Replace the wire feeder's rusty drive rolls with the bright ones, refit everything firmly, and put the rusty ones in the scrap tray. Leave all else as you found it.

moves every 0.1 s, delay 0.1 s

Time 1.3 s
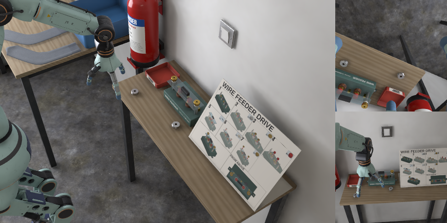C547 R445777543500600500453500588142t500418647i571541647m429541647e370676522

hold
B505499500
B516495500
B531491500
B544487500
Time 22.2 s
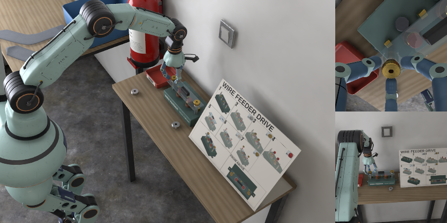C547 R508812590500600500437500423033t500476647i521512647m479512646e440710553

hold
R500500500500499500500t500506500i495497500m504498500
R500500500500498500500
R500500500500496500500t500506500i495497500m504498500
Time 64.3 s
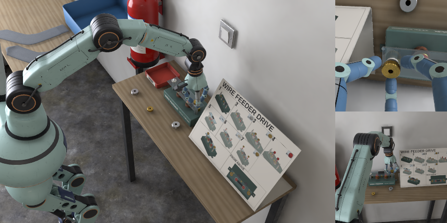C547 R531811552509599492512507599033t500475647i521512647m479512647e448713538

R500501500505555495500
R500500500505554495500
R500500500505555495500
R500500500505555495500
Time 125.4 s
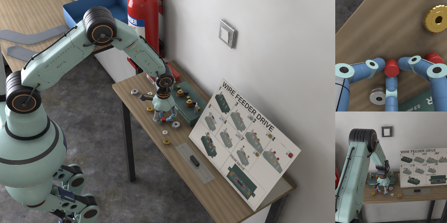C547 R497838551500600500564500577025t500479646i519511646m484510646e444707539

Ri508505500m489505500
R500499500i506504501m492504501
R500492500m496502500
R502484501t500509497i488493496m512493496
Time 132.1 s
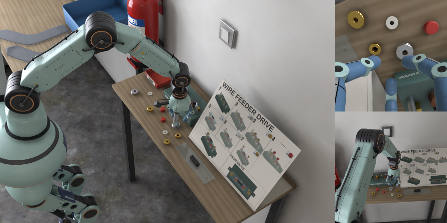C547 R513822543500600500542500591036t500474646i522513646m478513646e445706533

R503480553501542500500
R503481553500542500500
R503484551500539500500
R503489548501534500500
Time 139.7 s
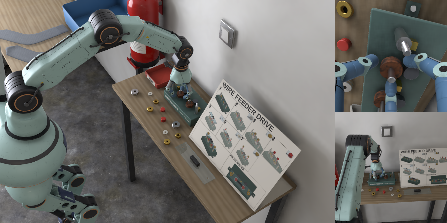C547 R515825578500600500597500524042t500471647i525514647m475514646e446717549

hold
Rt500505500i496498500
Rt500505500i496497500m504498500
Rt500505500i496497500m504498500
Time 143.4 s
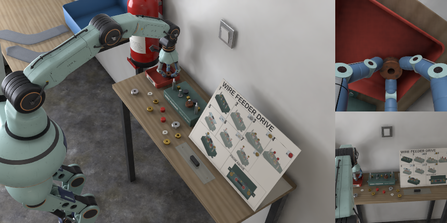C547 R502837624500600500585500552027t500479646i519511646m481511646e442737573

hold
R500501500500499500500t500509496i488492494m512494494
Rt500503499i496497498m504498498
Rt500499500i501500500m499500500
Rt500497500i503502500m497502500
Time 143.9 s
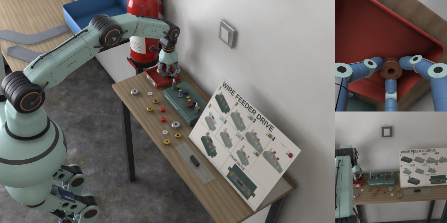C547 R502837624500600500585500553030t500477646i520511646m480511646e442737573

Rt500495500i504502500m496502500
Rt500494500i505503500m495503500
Rt500496500m497502500
Ri504502500
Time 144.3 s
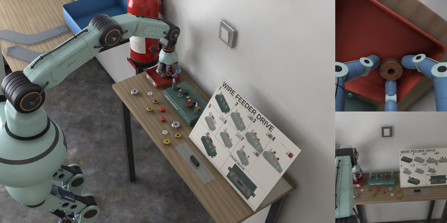C547 R502837624500600500585500553041t500471646i524514646m475514646e442738573

R500499500i503502500
R500491500
R499483499i500500501
R494477495500502500500i499499500
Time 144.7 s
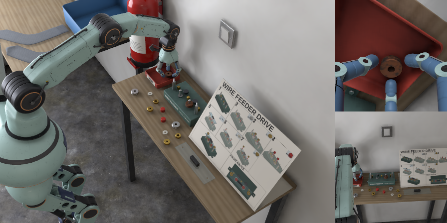C547 R502834624500600500585500553043t500471646i527515646m475514646e441735573

R487475490500504500500
R474481481500506500500
R462488473500508500500i499500500
R456494468500509500500
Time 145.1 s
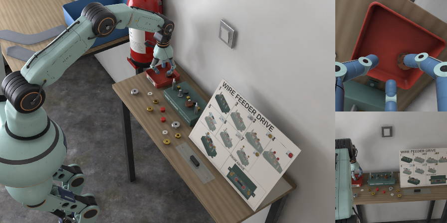C547 R492826616500600500589499546042t500471646i526515646m475514646e435717568

R455497467500511500500
R456499467499511501500
R456501468499510501500
R460508472500508501500
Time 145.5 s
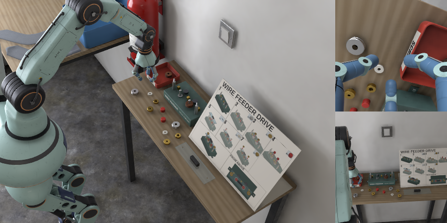C547 R472825601501600500595499531042t500471646i525515647m475514646e426700560

R467514477500507501500
R481517486
R493517495499502501500
R499512498
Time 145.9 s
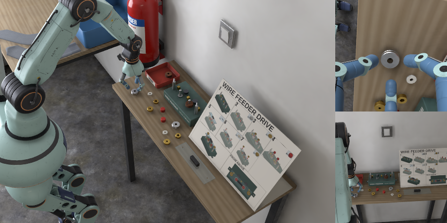C547 R463832595500600500597500524042t500471646i525515647m475514646e425699559

hold
R500500500
hold
R500501500
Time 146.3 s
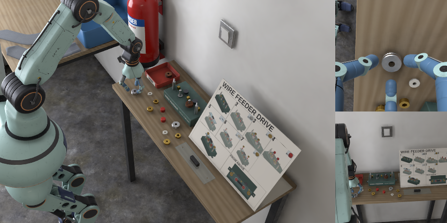C547 R463833595500600500597500524042t500471646i525515647m475514646e425699560

R501506500
R501511499
R501512500
R501509500
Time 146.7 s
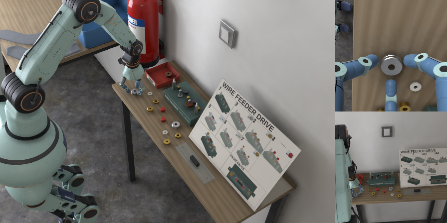C547 R463836595500600500597500524042t500471646i525515647m475514646e427702561

R500505500
hold
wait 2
Rt500505500i496497500m503498500
hold
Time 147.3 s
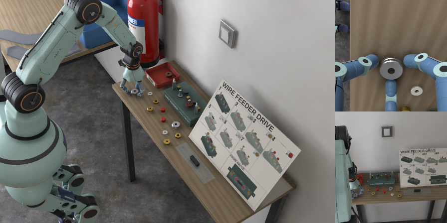C547 R463838595500600500597500524042t500471646i525515647m475514646e428703562

Rt500505500i496497500
Rt500505500i496498500m503498500
Rt500505500i496498500m503498500
Rt500499500i499500500m503498501
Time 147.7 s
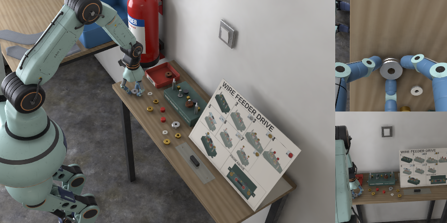C547 R463838595500600500597500524032t500477647i521512647m479512646e428702562

Rt500503499i495497498m504498499
Rt500508496i489493494m510495495
Rt500514494i483490491m515492492
Rm515492492
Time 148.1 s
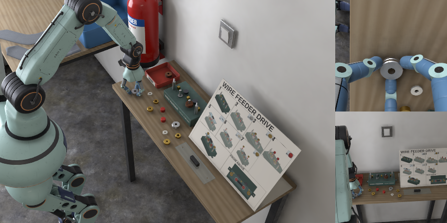C547 R463838595500600500597500524029t500478646i520511646m480511646e428703562

R500497500
R500491500
R504481498
R510470494
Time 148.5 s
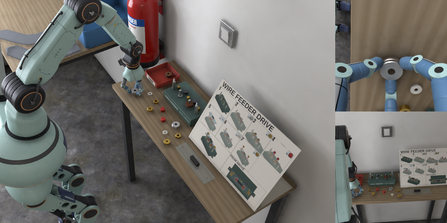C547 R463835595500600500597500524028t500479646i519511646m480511646e426700560

R520465489
R531466483
R539472479
R544477477
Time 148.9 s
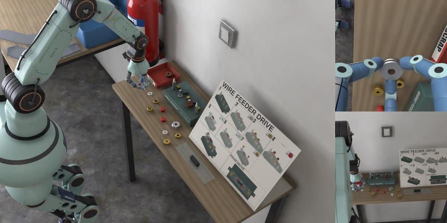C547 R474821589500600500597500524028t500479646i519511646m480511646e426695552

R546481479
R548481481
R549483487
R551486492
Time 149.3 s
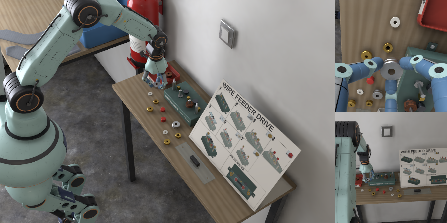C547 R494812580500600500597500524028t500479646i519511646m480511646e433699547

R548492496i485490493
R540501499
R527510500
R513516500
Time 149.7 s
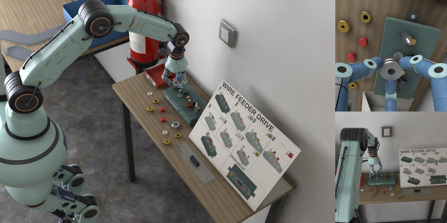C547 R513810579499600500597501524028t500479646i519511646m480511646e443710548

R504514500
R500506500
hold
hold
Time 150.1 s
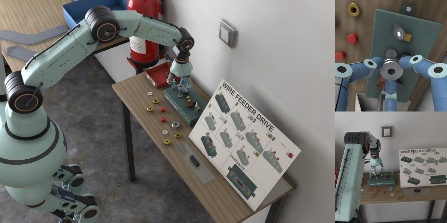C547 R515815579500600500597500524028t500479646i519511646m480511646e444712548

hold
R500502500
R499503501
R499504501
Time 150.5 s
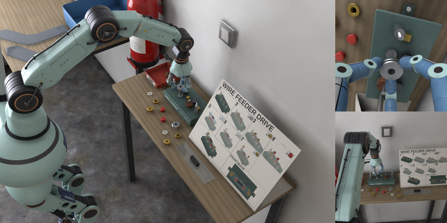C547 R515816579500600500597500524028t500479646i519511646m480511646e444712548

R500504500
R500504500i486489492
R500504500
hold
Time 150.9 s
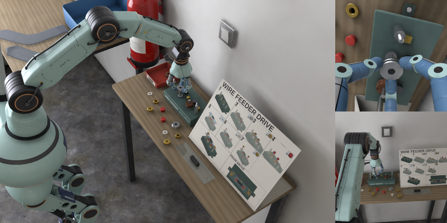C547 R515817579500600500597500524028t500478646i519510646m481511646e444713549

hold
hold
hold
R500504500
R500509500
